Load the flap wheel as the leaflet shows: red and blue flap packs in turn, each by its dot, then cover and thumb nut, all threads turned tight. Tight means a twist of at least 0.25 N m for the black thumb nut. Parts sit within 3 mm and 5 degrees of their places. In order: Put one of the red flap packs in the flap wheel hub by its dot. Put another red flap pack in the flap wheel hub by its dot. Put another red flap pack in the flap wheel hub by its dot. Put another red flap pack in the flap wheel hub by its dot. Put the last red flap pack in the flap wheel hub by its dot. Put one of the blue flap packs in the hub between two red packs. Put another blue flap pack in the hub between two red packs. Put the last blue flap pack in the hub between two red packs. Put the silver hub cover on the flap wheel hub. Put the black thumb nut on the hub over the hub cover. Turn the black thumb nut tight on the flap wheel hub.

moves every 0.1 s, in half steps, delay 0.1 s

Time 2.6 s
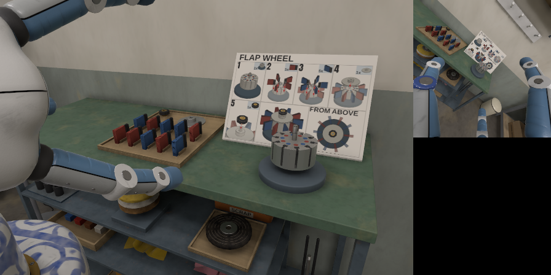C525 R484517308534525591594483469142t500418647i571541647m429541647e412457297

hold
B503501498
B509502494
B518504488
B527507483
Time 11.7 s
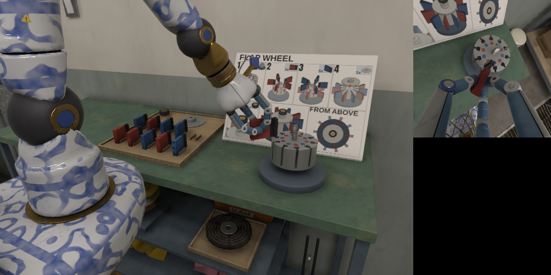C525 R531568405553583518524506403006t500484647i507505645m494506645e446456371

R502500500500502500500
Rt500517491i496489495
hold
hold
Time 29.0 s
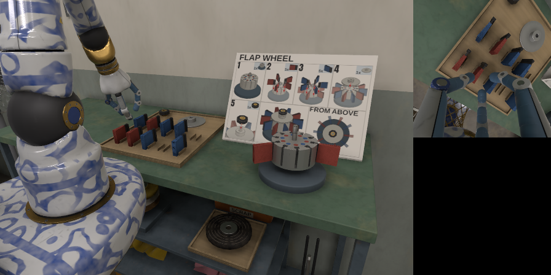C525 R431579462513595529594497467033t500476646i521512646m479512647e436459389

R447534522508512505500
R477516511504506502500
hold
hold
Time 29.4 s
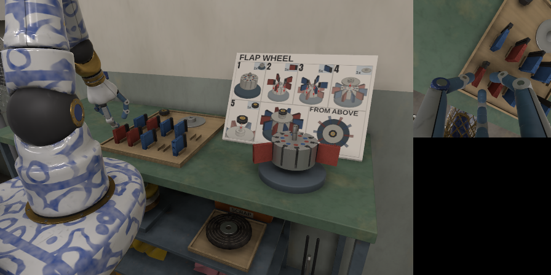C525 R424584465513594531592500461033t500476646i521512646m479512647e432461395

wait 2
R500500500
hold
R500504498
R502510496498502500500
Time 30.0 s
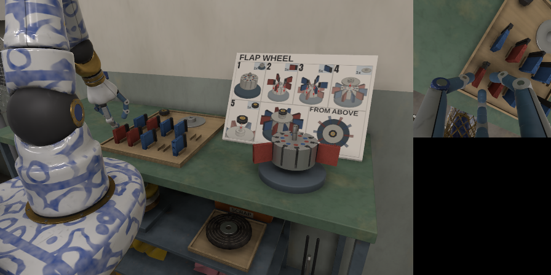C525 R424584465513594531592500461033t500476646i521512646m479512647e432461395

R502522496498504502500e486506515
R502534496t500502500i498499500m502499500e475510521
R500540498t500505500i496498500m504498500e471514527
R500538498m504498500e469516525
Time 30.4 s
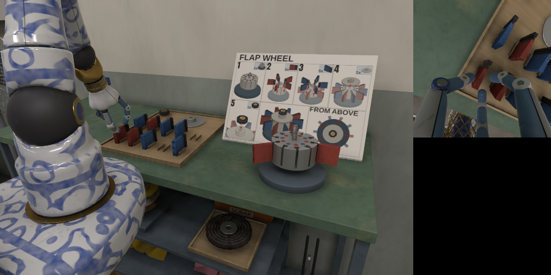C525 R425590465513595530591500459029t500478646i520511646m480511647e428463399

R500528498t500505500i496498500m504498500e474512517
R500514500t500505500i496498500m504497500e483508510
R502504500t500505500i496498500m504497500e491502505
R500502500t500505500i496498500m505497500e496502502
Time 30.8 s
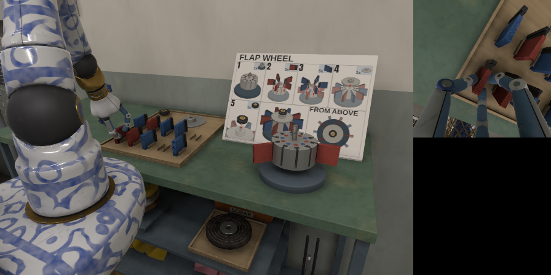C525 R425594465514594530591500459019t500483647i515509646m485509647e424465402

Rt500499500i496498500m505497500e498502500
Ri501500500m505496499
Rm506496499
Rm506496499
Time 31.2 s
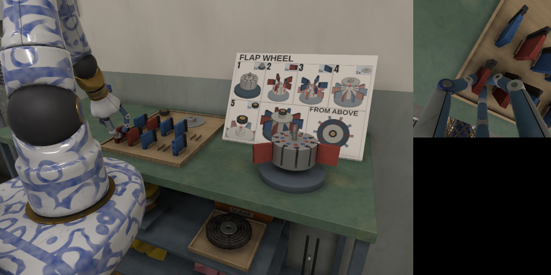C525 R425594465514594530591500459016t500481647i514508647m489507647e424465402

Rt500505498i495497498m504497498
Rt500510496i489493495m508494494
R500498500t500515493i484491491m513491490
R500492500t500515493m512489490
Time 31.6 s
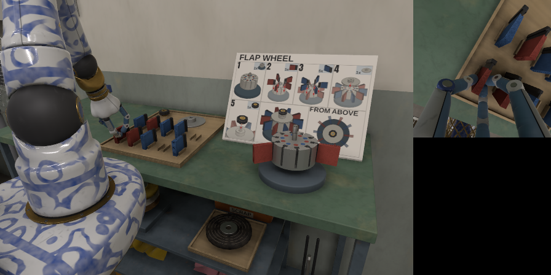C525 R425594465514594530591500459007t500483647i508506644m494507645e424465402

R502474498500502500500i492493495m510489492e506488481
R510452497500504502500m509488493e516480464
R529426491498514504500i493492496m508488493
R556408484495528506500
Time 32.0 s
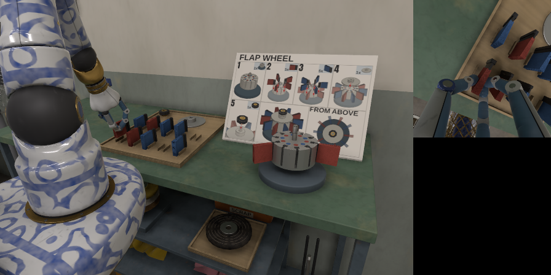C525 R427585464514595529589501455007t500484646i507506644m495506645e428461394

R587406473493546509500
R610416466493560511500i494492495m508487493
R625444462491566511500
R631468460491570509500i494491495m507486493
